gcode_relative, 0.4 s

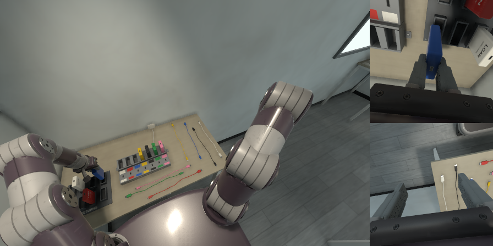R 238 -499 266, 0 0 -100, 0 100 0, 94. L 514 320 153, 23 1 -97, 0 100 1, 22. Base. Camera 14 -31 917, 61 -26 -75, -39 -92 0

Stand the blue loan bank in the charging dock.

T1 G91 G1 X0.3 Y-0.2 Z-0.2
T2 G91 G1 X15.6 Y-88.1 Z12.4 A-0.5 B-0.2 C0.1 S0.0
